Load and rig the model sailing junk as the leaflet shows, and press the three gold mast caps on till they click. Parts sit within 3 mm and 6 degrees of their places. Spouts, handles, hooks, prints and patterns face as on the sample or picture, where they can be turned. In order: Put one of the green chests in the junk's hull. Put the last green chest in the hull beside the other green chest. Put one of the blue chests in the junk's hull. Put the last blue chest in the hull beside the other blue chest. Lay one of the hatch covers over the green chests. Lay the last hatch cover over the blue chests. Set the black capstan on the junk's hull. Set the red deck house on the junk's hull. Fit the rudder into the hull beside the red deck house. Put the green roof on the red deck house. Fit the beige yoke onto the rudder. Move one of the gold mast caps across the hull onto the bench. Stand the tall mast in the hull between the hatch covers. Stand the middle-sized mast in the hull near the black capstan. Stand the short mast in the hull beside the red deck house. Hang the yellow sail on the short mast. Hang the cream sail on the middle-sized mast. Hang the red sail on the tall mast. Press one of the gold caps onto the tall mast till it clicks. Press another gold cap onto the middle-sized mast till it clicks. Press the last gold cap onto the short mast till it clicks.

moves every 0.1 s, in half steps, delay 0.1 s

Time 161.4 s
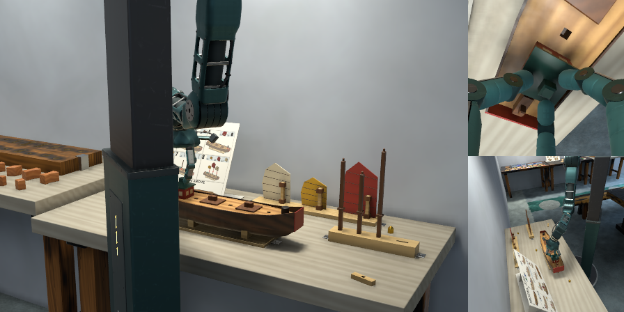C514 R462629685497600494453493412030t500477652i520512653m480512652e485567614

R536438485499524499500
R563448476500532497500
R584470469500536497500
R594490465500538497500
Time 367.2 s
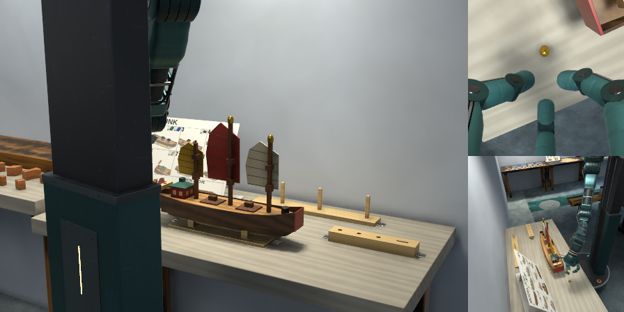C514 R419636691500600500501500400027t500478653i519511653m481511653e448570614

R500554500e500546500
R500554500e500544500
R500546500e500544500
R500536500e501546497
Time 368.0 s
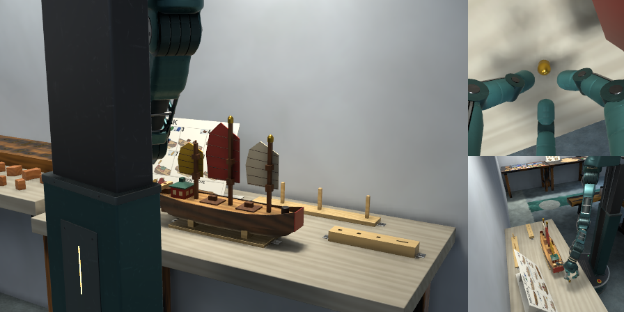C514 R419651691500600500502500400027t500478653i519511653m481511653e448587614

hold
hold
R501514502
R502530504
R502540504
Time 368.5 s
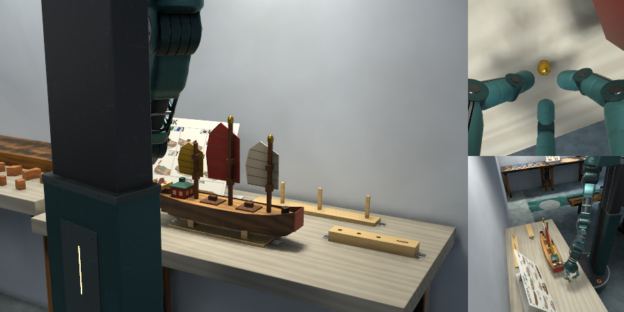C514 R419652691500600500501500400027t500478653i519511653m481511653e448587614

R499542503502498499500
R498534501
R500524500
R500514500
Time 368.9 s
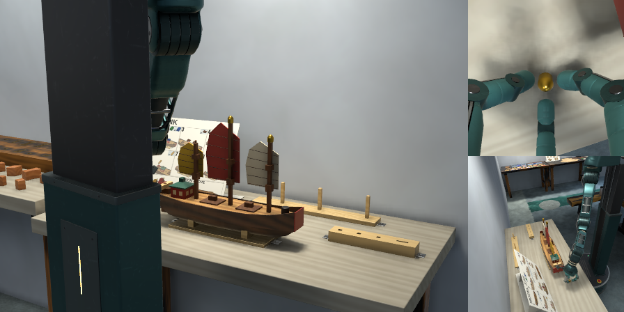C514 R419660692501600500502500400027t500478653i519511653m481511653e447585616

hold
hold
Rt500504500i497498500m503499500
Rt500506500i495497500m504497500
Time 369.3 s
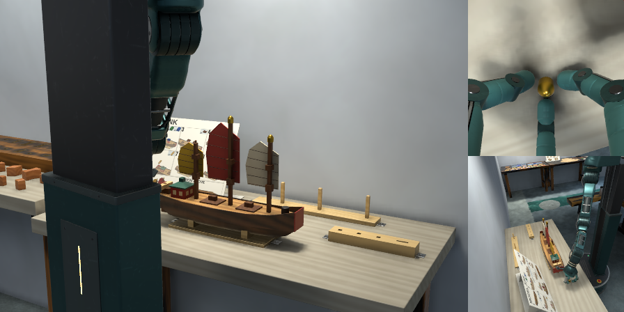C514 R419662692501600500502500400027t500478653i519511653m481511653e446585617

Rt500506500
Rt500506500i495497500m505497500
Rt500506500i495497500m505497500
Rt500501500i497498500m505497500
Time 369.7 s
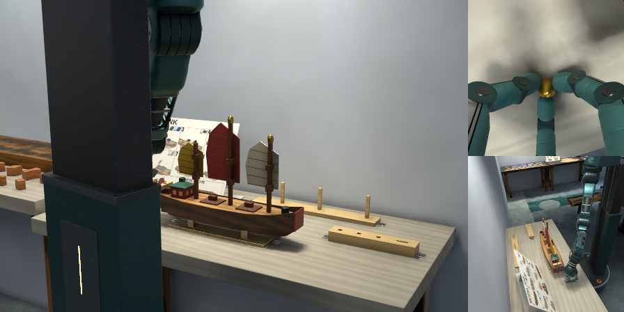C514 R419662692501600500502500400015t500485653i514508653m486508653e447585617

Rt500503498i496498498m503498498
Rt500507496i492495495m507496495
Rt500510495i488493493m511494493
Ri488493493
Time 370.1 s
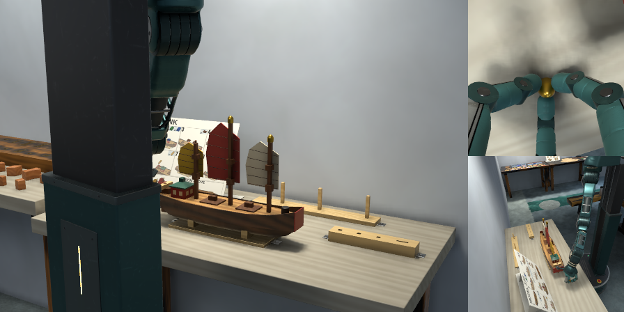C514 R419662692501600500502500400013t500486653i513507653m487507652e447585617

hold
hold
hold
R504480494500502500500
R509462485
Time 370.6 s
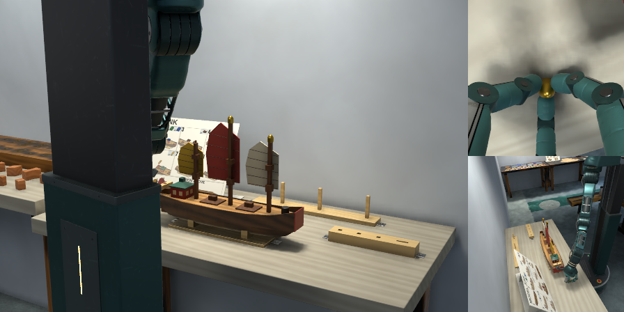C514 R419662692501600500502500400012t500486652i513507653m487507652e447585617

R520446467500506500500
R531436451500508500500
R538428439498510501500
R542424433498510501500
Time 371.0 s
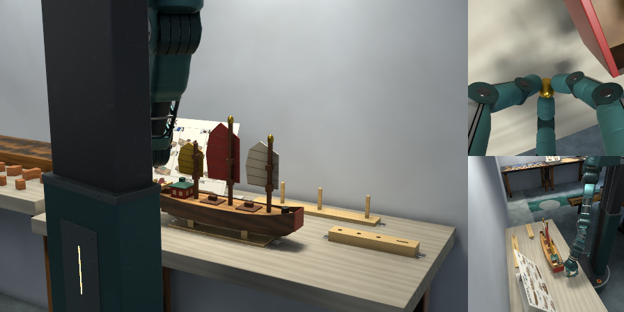C514 R423651686500600501498501400012t500486652i513507653m487507652e451592608

R543424430498512501500
R547422433499512498500
R553420443499514498500
R558416454497514499500
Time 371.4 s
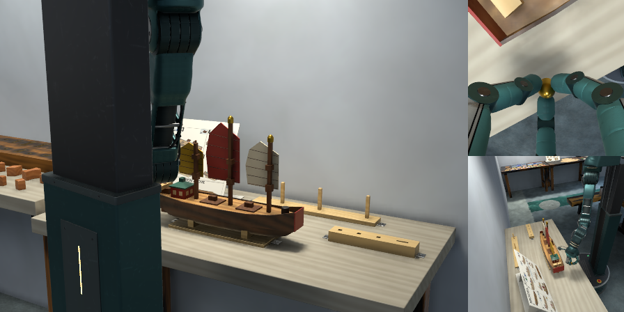C514 R432635672500600501491501400012t500486652i513507653m487507652e457598596

R564414471497514499500
R568412489497514499500
R572414509497512499500
R574416524497512499500
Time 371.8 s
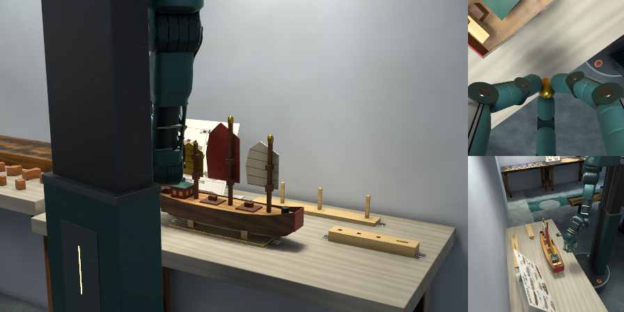C514 R444618665500600501481501402012t500486652i513507653m487507652e460598596

R573420535499512498500
R571424541500512500500
R572428544500512500500
R567436542499510498500
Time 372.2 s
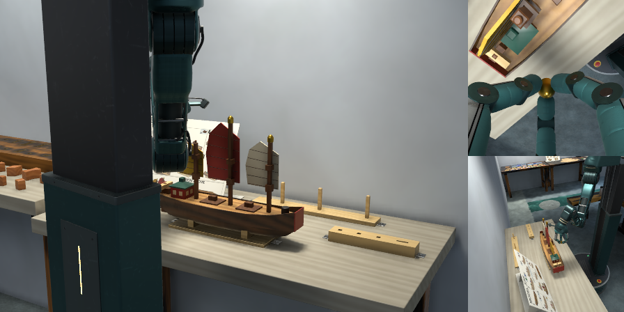C514 R459601671500600501473501404012t500486652i513507653m487507652e462592610

R554458533499506498500
R538478522
R520492511
hold
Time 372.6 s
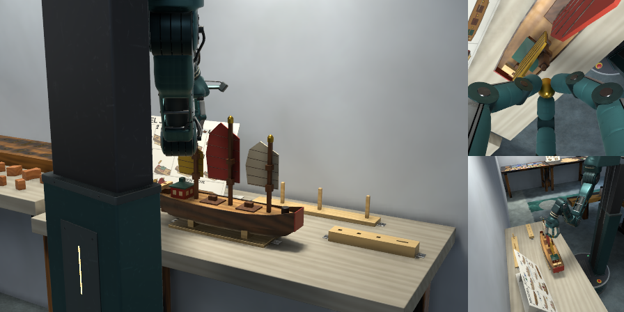C514 R471592678500600500468500405012t500486652i513507653m487507652e467586621

R500500500
hold
hold
hold
hold
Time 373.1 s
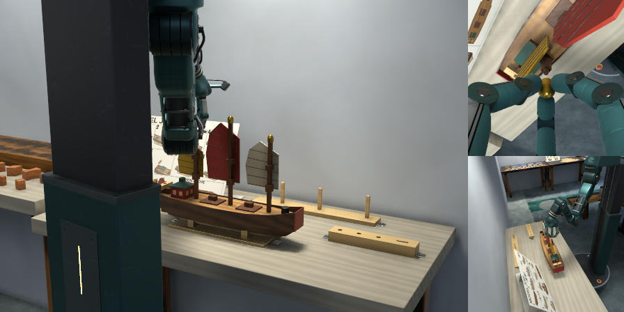C514 R472591679500600500468500405012t500486652i513507653m487507652e468585621

hold
R497500499
hold
R500500500
hold
R503504501t500507497i490494495m508495496
R505512502t500506497i492495495m507496496
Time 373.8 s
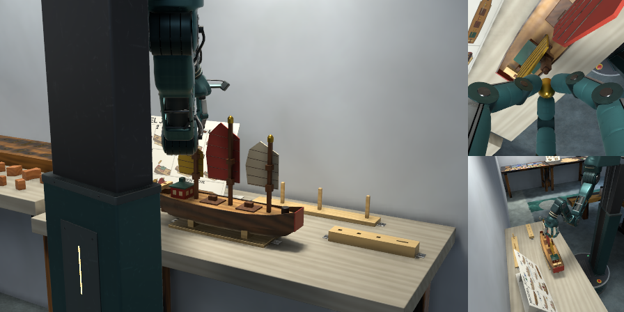C514 R472591679500600500468500405012t500486652i513507653m487507652e468585621

R507516501t500505498i493495496m506496497
R505516502i493496496m505497497
R503514501t500504498i494496497
R502512499i494496497m505497498
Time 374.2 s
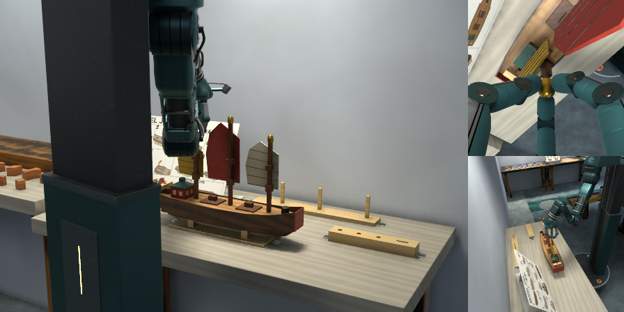C514 R473594679500600500468500405013t500486653i513507653m487508652e468587620

R500510500i494496497m504497498
R500510500i495496497
R500508500i495496497
hold
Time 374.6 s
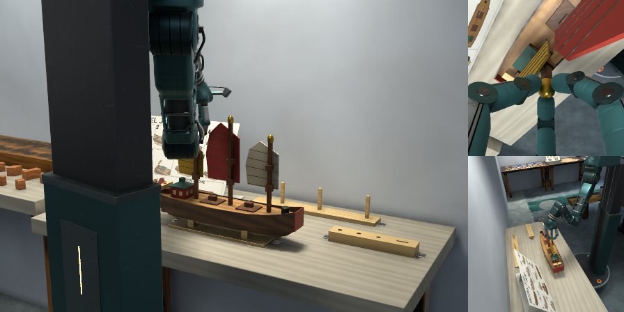C514 R473596679500600500468500405013t500486652i513507653m487508652e468588618

Rt500504499i495496497
hold
hold
R498502501t500509495i488492493m511493494
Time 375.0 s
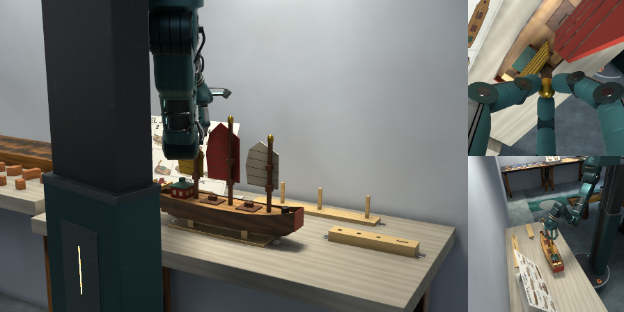C514 R473597679500600500468500405013t500486653i513508653m487508652e468588618

R497504499t500517491i478487486m521488487
Rt500524485i470482477m529483478
hold
hold
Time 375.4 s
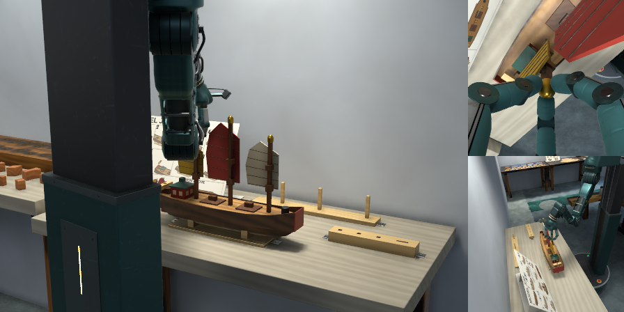C514 R473597679500600500468500405011t500487652i512507652m488507652e468588617

hold
R500502500
hold
R500502500498500501500
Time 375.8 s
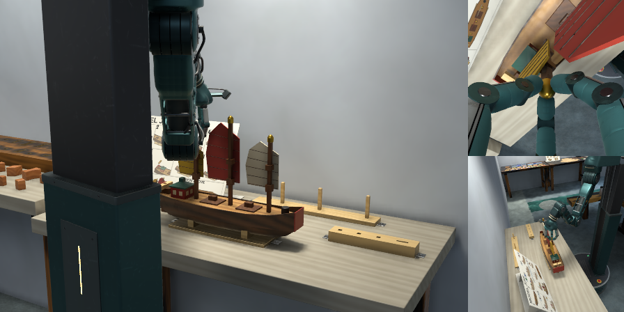C514 R473598679500600500468500405010t500488652i512507652m488507652e468588617

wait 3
R500500500
hold
hold
R500502500
hold
hold
R500502500
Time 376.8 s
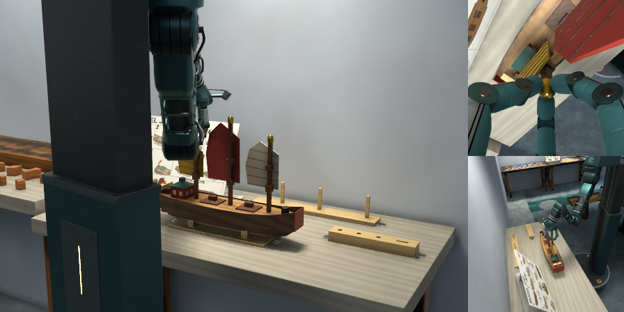C514 R473598679500600500468500405010t500488652i512507652m488507652e468588617

R500504500
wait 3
R500506500
hold
hold
R502506499
R502508499
hold
